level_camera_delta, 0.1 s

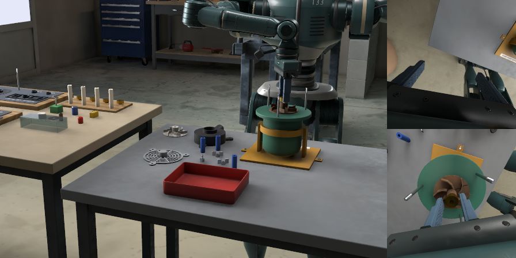R 285 402 1666, 0 100 0, -11 0 99, 35. L 684 289 1665, 0 100 0, -97 0 24, 110. Base. Camera 599, 0 29 96, 100 0 0

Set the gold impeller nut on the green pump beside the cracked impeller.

R500500500500500500465 L500500500 B500500500
